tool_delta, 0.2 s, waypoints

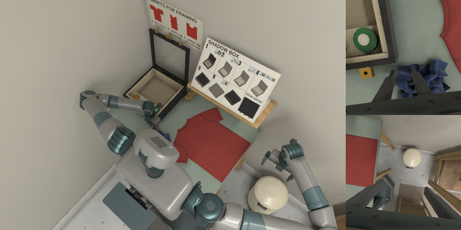R 412 1286 381, 0 100 0, 78 0 -63, 128. L -262 1528 781, 0 100 0, 77 0 -64, 46. Base. Camera 1565, -8 87 49, 100 9 0

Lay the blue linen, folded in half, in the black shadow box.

R500500500 L500500506 B500500500
